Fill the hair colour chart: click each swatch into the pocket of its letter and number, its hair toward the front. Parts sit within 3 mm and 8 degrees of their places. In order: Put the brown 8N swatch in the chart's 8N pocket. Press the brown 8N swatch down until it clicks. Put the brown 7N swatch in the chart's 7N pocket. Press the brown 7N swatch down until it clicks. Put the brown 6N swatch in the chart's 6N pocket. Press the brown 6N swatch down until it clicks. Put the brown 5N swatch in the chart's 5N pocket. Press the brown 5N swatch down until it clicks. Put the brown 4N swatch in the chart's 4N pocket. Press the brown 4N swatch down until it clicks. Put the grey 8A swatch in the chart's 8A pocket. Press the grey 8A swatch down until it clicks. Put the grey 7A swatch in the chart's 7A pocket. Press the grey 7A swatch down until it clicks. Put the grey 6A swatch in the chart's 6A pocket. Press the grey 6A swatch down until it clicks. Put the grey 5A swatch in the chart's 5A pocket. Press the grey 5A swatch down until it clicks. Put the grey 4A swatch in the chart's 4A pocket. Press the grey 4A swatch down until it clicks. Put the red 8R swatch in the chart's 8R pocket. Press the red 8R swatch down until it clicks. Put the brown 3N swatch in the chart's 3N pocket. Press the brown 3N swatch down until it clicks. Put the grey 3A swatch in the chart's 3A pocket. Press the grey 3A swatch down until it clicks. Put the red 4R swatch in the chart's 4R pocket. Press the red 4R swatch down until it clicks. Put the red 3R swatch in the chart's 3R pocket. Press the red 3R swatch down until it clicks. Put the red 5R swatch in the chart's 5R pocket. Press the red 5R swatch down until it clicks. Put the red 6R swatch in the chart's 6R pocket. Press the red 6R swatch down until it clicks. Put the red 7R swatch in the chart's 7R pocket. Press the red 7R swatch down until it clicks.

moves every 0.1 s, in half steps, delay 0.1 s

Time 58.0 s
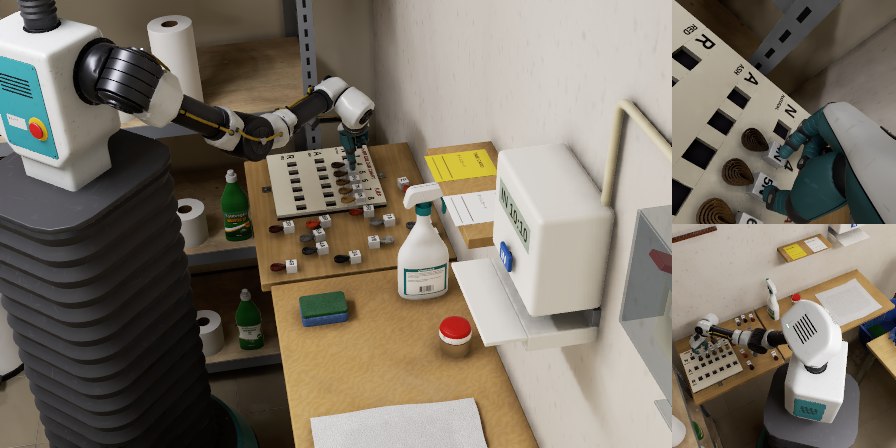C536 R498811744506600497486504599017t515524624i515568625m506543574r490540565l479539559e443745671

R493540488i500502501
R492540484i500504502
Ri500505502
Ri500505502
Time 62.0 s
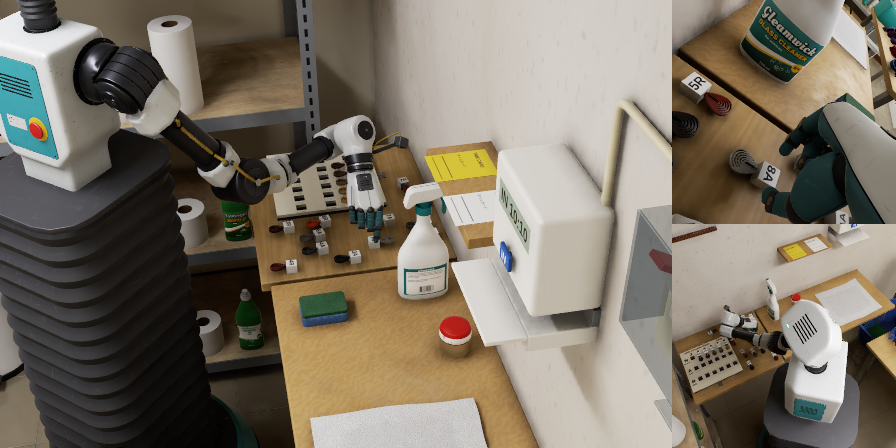C536 R509811668500600496515495401022t515521624i515573625m506543574r490540565l479539559e440760648

R498496501
hold
R497498499t500503500i500495500
R498510501
R498522501499502498500t500503500i500495500
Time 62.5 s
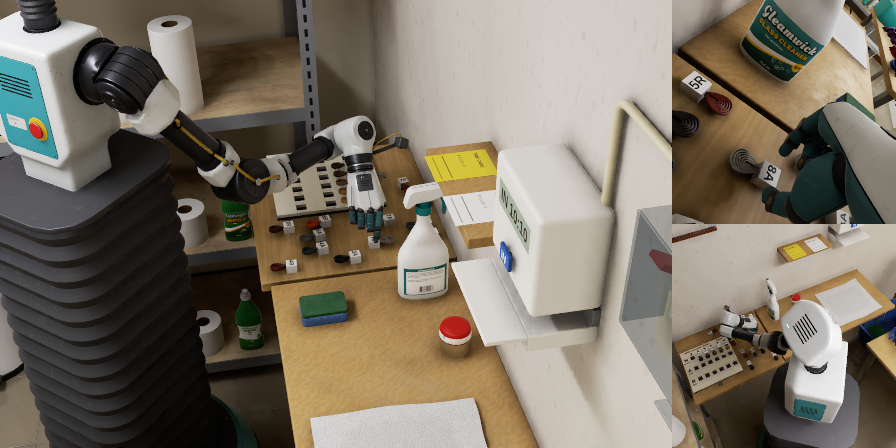C536 R509812668500600496515496401019t515523624i515570626m506543574r490540565l479539559e440759648

R496522501t500503500i500495500
R496514501t500503500i500495500
Rt500504500i500495500
R497500499t500504500i500495500
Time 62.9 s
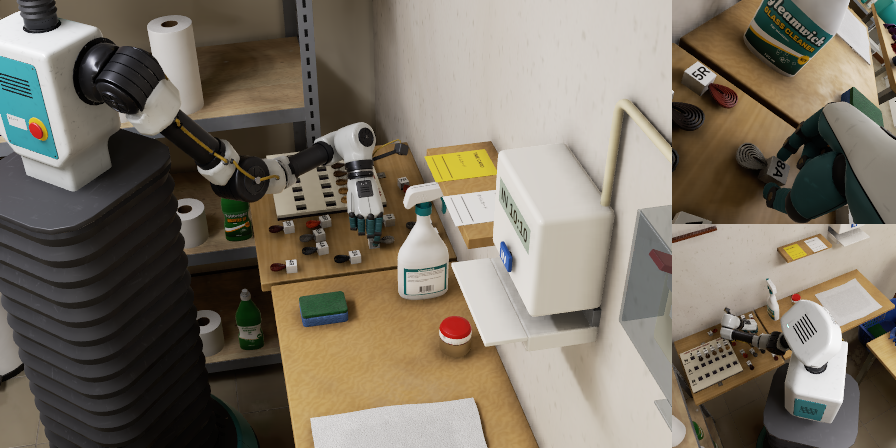C536 R509816668501600495514495401013t515526624i516564626m506543574r490540565l479539559e440759649

Rt500504500i500494500
R497494499t500501500i500496500
R497480499t500504499i501494498
R498466501500496500500t501510497i502490496m500500497r500501498l500500498
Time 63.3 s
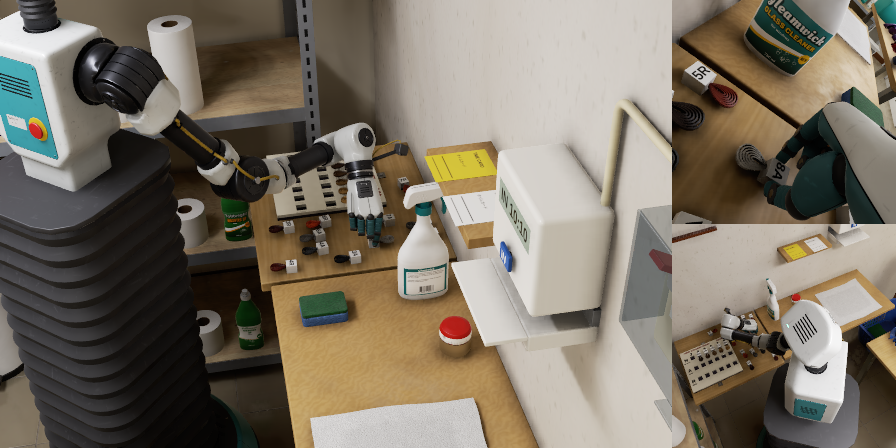C536 R509815668501600495514495401010t515527624i516561626m506543574r490540565l479539559e440759649

R493458509500478500500t501515496i502487495r500500497
R485458518500458500500m500500497l501500497
R479468525500442500500t501515496i502487496m500500497r500500497
R478478527500432500500m500500497r500500497l501501497
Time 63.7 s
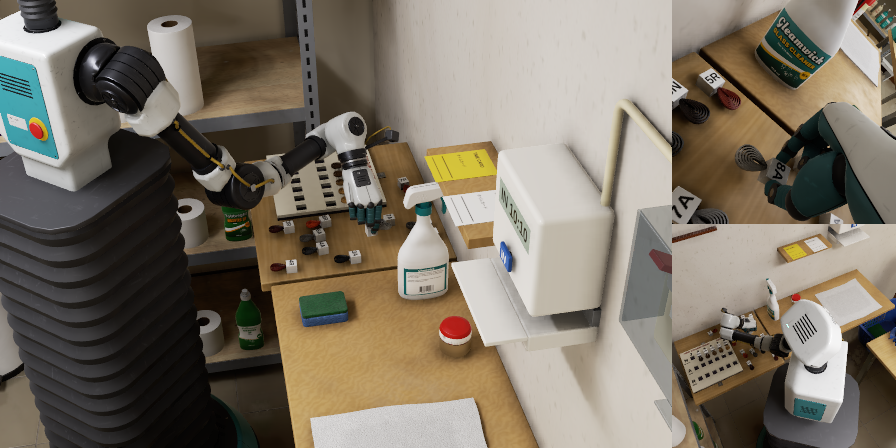C536 R507808671502600496538495408009t515529624i516560625m506544570r490540562l479539557e435763645

R479488529500428500500m500500497
R479492531502426499500m500500497r500500497l500500498
R479494531502428499500m500500497l500500498
R478496532500428500500
